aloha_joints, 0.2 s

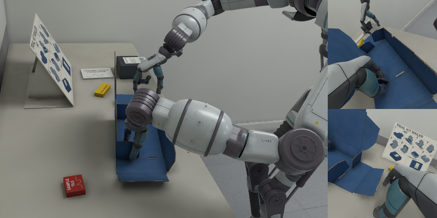R joints 71 57 -79 117 32 -58 74, 636 -181 47, -2 17 -99, 100 0 -2, 51, tips 21 9 153, 22 107 154, 8 54 93. L joints 55 37 -35 85 71 -79 -65, 722 245 22, 12 15 -98, -6 99 14, 19, tips 21 -53 151, 31 -70 151, 6 -114 148. Torso joints 510. Base. Camera 819 1204 772, -16 -85 -50, -99 13 10
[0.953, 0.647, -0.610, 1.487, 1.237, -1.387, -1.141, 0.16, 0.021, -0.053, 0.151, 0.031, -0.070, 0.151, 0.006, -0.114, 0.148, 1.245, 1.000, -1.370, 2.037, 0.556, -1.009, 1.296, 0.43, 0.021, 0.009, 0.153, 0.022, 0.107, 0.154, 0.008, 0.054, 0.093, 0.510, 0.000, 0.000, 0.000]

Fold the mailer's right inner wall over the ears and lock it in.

[0.965, 0.636, -0.637, 1.456, 1.201, -1.393, -1.140, 0.03, 0.021, -0.068, 0.145, 0.030, -0.063, 0.149, 0.006, -0.114, 0.151, 1.175, 1.007, -1.342, 1.991, 0.553, -0.831, 1.340, 0.43, 0.021, 0.010, 0.154, 0.021, 0.106, 0.154, 0.008, 0.054, 0.092, 0.508, 0.000, 0.000, 0.000]
